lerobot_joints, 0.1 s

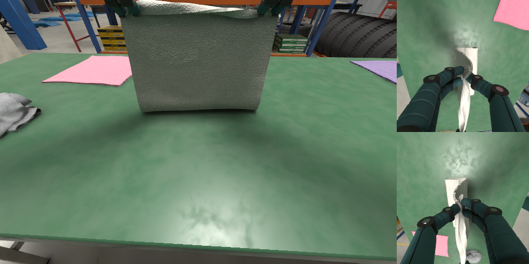R joints 125 51 -112 94 -62 63 55, 500 -111 1026, 9 5 -99, -100 -2 -9, 2, tips 0 -13 146, 12 5 147, -12 6 147. L joints 113 53 -95 95 -73 73 61, 499 110 1024, 10 -5 -99, 100 -1 10, 1, tips 0 12 145, 12 -5 147, -12 -7 146. Torso joints 480. Base. Head 0 43. Camera 191 0 1039, 73 0 -68, 0 -100 0
{"right_j1.pos": 124.9, "right_j2.pos": 51.0, "right_j3.pos": -112.2, "right_j4.pos": 94.1, "right_j5.pos": -61.9, "right_j6.pos": 62.7, "right_j7.pos": 54.7, "right_grip.pos": 1, "right_thumb_x.pos": 0.0, "right_thumb_y.pos": -13.1, "right_thumb_z.pos": 146.2, "right_index_x.pos": 11.5, "right_index_y.pos": 4.9, "right_index_z.pos": 146.9, "right_middle_x.pos": -11.5, "right_middle_y.pos": 6.2, "right_middle_z.pos": 147.2, "left_j1.pos": 113.1, "left_j2.pos": 53.4, "left_j3.pos": -94.8, "left_j4.pos": 94.7, "left_j5.pos": -73.1, "left_j6.pos": 72.9, "left_j7.pos": 60.5, "left_grip.pos": 1, "left_thumb_x.pos": 0.0, "left_thumb_y.pos": 12.0, "left_thumb_z.pos": 145.3, "left_index_x.pos": 11.5, "left_index_y.pos": -5.3, "left_index_z.pos": 146.8, "left_middle_x.pos": -11.5, "left_middle_y.pos": -6.5, "left_middle_z.pos": 146.0, "t1.pos": 479.7, "forward.pos": 0.0, "left.pos": 0.0, "turn_left.pos": 0.0, "pan.pos": 0.0, "tilt.pos": 42.9}

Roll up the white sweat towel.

{"right_j1.pos": 125.0, "right_j2.pos": 50.2, "right_j3.pos": -111.3, "right_j4.pos": 90.7, "right_j5.pos": -60.7, "right_j6.pos": 64.9, "right_j7.pos": 52.6, "right_grip.pos": 0, "right_thumb_x.pos": 0.0, "right_thumb_y.pos": 12.8, "right_thumb_z.pos": 131.9, "right_index_x.pos": 11.5, "right_index_y.pos": -14.1, "right_index_z.pos": 136.8, "right_middle_x.pos": -11.5, "right_middle_y.pos": -14.0, "right_middle_z.pos": 136.5, "left_j1.pos": 113.7, "left_j2.pos": 52.6, "left_j3.pos": -94.1, "left_j4.pos": 91.0, "left_j5.pos": -72.0, "left_j6.pos": 74.7, "left_j7.pos": 58.1, "left_grip.pos": 0, "left_thumb_x.pos": 0.0, "left_thumb_y.pos": -11.4, "left_thumb_z.pos": 132.8, "left_index_x.pos": 11.5, "left_index_y.pos": 13.3, "left_index_z.pos": 137.2, "left_middle_x.pos": -11.5, "left_middle_y.pos": 11.0, "left_middle_z.pos": 137.5, "t1.pos": 479.6, "forward.pos": 0.0, "left.pos": 0.0, "turn_left.pos": 0.0, "pan.pos": 0.0, "tilt.pos": 42.9}
